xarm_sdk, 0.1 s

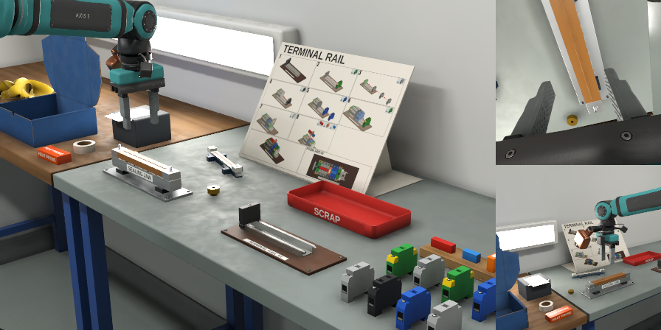R 596 -121 145, 1 0 -100, -80 61 0, 56. Camera -1008 -910 635, 90 30 -32, 31 -95 -3
arm.set_servo_cartesian([596.2, -120.6, 145.3, -179.8, 0.4, -127.3])
arm.set_gripper_position(436)

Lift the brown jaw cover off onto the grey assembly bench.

arm.set_servo_cartesian([592.1, -123.8, 146.3, -180.2, 0.0, -123.5])
